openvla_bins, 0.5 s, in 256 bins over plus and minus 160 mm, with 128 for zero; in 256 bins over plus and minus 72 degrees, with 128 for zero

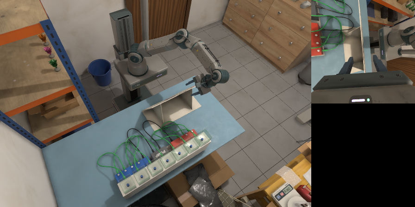R 209 -86 1161, -52 23 82, -43 -90 -2, 60. Base. Camera 1266, 2 -53 -84

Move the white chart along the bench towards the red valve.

135 124 123 128 128 128 140 128 128 128
